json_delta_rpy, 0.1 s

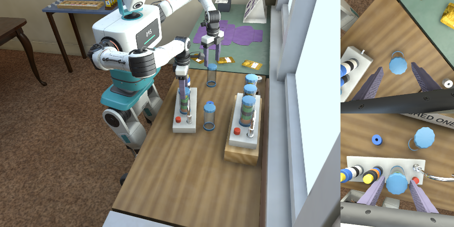R 341 -48 171, 0 1 -100, 27 -96 -1, 69. L 366 283 164, 0 0 -100, 41 91 0, 80. Base. Camera 795 -985 946, -38 65 -66, 89 45 -7

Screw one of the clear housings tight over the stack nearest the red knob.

{"right": {"position": {"x": -0.1, "y": -0.1, "z": 0.3}, "rotation": {"roll": 0.0, "pitch": 0.0, "yaw": 0.1}}}
